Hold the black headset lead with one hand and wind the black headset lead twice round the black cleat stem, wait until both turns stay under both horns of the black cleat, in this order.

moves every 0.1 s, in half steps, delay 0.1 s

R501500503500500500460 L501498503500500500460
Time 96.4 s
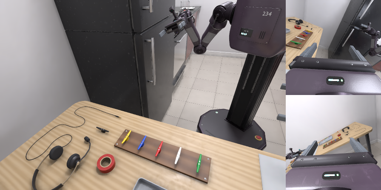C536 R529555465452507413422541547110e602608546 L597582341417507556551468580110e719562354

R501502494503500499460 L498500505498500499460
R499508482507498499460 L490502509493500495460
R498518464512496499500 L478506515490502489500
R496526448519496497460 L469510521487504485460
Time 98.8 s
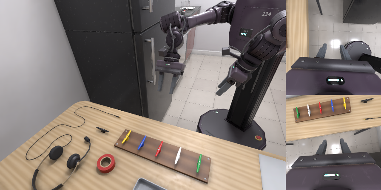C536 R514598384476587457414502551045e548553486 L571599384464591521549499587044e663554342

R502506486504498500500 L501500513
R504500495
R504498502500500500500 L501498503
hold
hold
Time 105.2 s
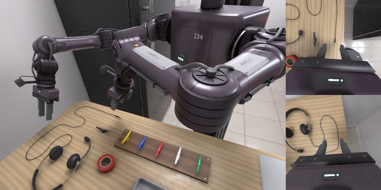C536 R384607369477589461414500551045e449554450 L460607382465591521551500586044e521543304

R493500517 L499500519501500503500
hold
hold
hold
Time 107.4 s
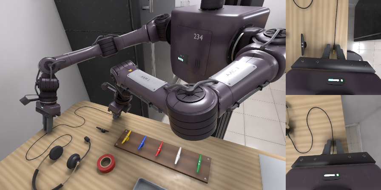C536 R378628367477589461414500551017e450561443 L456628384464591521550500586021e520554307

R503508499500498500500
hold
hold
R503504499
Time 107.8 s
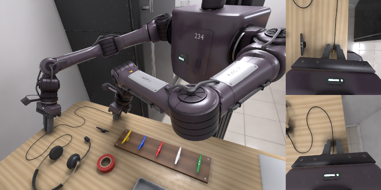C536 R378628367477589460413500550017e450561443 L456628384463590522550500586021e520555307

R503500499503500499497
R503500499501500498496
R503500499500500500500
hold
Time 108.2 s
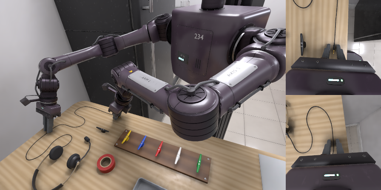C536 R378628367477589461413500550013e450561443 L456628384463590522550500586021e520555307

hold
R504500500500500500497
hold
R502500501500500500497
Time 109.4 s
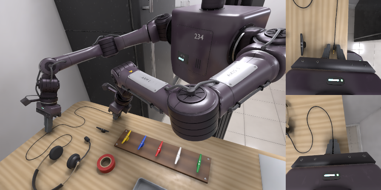C536 R379628366478589461413500550002e450561443 L456628384463590522550500586021e520555307

L503500499
hold
hold
hold
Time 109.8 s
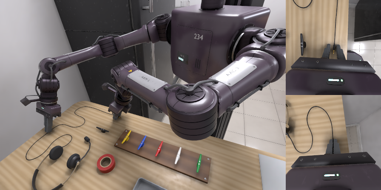C536 R379628367478589461413500550002e450561443 L456628384464591521550500586014e519554307

hold
hold
L503492493e503490493
L505484483
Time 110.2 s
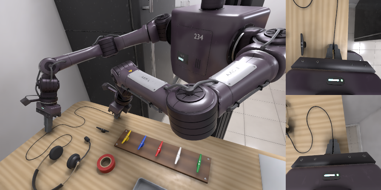C536 R379628367478589461413500550002e450561443 L456628383464591521550500586005e520553307

L508482471
L509486458
L509492441
L509498428
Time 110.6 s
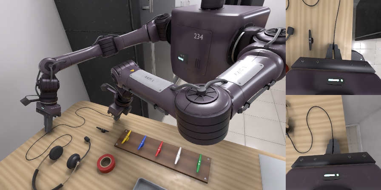C536 R379628367478589461413500550002e450561443 L457625374463591521550501586005e525551299

L505508420
L501512416
L490508424
L478502439
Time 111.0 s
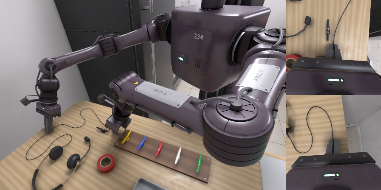C536 R379628367477589461413500550002e450561443 L456627357464591521550500586005e534551290

L462500462
L450498485
L437496511
L428494528
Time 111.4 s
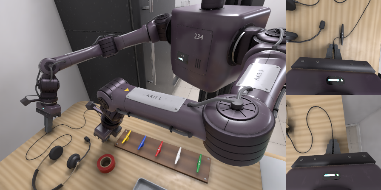C536 R379628367477589461413500550002e450561443 L445627353464591521550500586005e529551294

L420496540
L421500545
L429502544
L442500541
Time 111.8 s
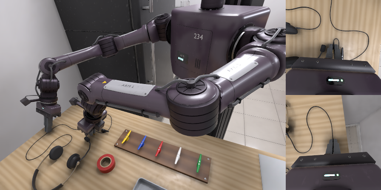C536 R379628367478589461413500550002e450561443 L430627361464591521550500586005e519550306

L469500543
L498498547
L525498545
L544498540
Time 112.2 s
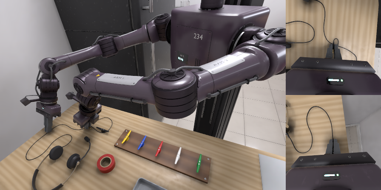C536 R379628367478589461413500550002e450561443 L426627372464591521550501586005e513551318

L559498520
L570498499
L578496479
L586496466
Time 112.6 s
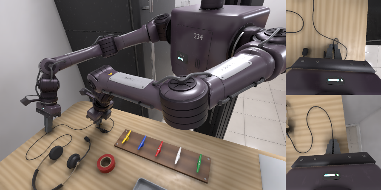C536 R379628367477589461413500550002e450561443 L440626373463591521550501587005e519552308

L584500459
L577504456
L559504453
L536500450
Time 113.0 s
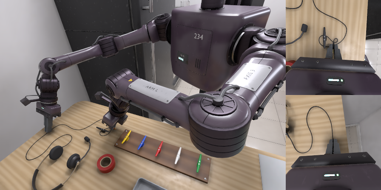C536 R379628367477589461413500550002e450561443 L456627363463591521550501587005e530553294

L508500445
L484500446
L466500457
L453498478
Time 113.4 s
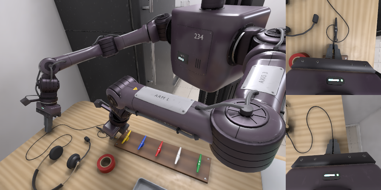C536 R379628367477589461413500550002e450561443 L453627352464591521550500586005e534552290

L440494503
L428492522
L421496539
L422500546
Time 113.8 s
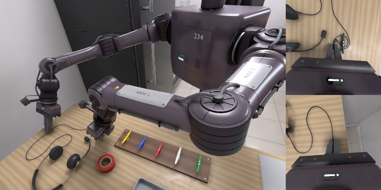C536 R379628367477589461413500550002e450561443 L440626355464591521550500586005e527551297

L433502546
L449500544
L477500545
L504498547
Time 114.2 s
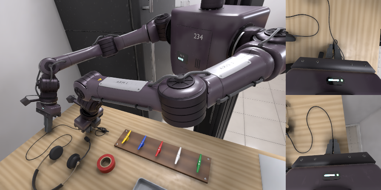C536 R379628367478589461413500550002e450561443 L426627365464591521550500586005e516551312

L530498543
L550498536
L567496517
L578494500
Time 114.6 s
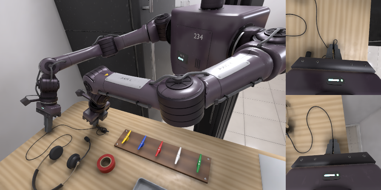C536 R379628367477589461413500550002e450561443 L434627374463591521550501586005e515552313

L588496491e536502446
L594500492e537500448
L597502495
L596504499
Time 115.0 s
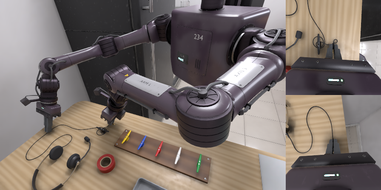C536 R379628367477589461413500550002e450561443 L453626372463591521550501586005e523552302

L587502499
L574502500
L552502500
L534504501
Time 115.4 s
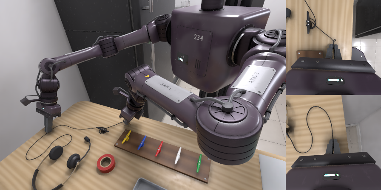C536 R379628367477589461413500550002e450561443 L471627372463591521550501586005e530554294

L523504501
L517504501
L510502498
hold
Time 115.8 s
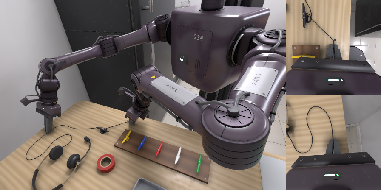C536 R379628367477589461413500550002e450561443 L475628372463591521550501586005e532554292

L504502500
hold
R502500501500500500522 L504502502501500498521
hold
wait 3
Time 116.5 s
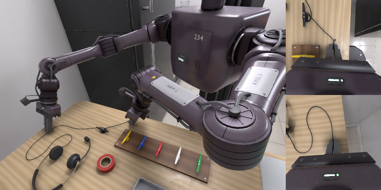C536 R379628367478589461413500550008e450561443 L475628372464591521550500587012e532555292

hold
R502498501 L499496497
R503492499 L501490498
R503482499 L503482499
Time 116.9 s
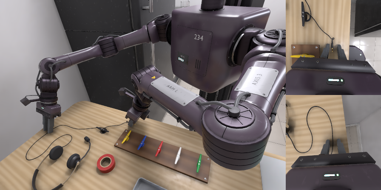C536 R379628367478589461413500550024e450561443 L475628372464591521550500586026e532554292

R504466502 L504470500
R507454505 L507458499
R510442506 L510444496
R511434509 L513434495
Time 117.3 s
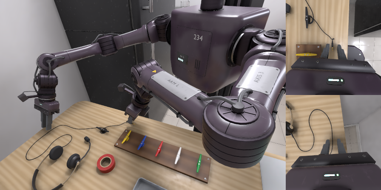C536 R378622367477589461413500550024e449559445 L475622372464591521550500587026e532551291

R511430515e497484501 L517432490e511452489
R514434519e497476512 L522436490e516438487
R515452517 L519450491e515450491
R512464514 L516466494e511476494
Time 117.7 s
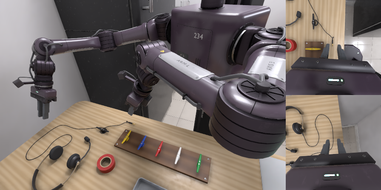C536 R380608370477589461413500550024e449554449 L479607370464591521550500587026e535540289

R507480505 L509482495e509488493
Le503500497
hold
hold
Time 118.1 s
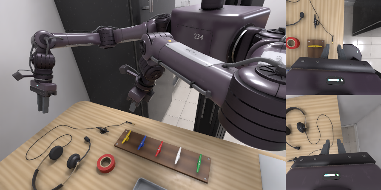C536 R381603372477589461413500550024e448552450 L480603369464591521550500587026e536537288

hold
hold
hold
hold
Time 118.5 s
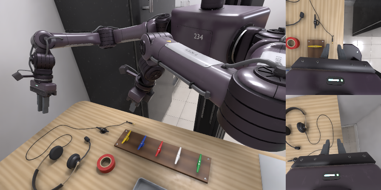C536 R381603372478589461413500550024e448552450 L480603369464591521550500586026e536537288

hold
hold
hold
hold
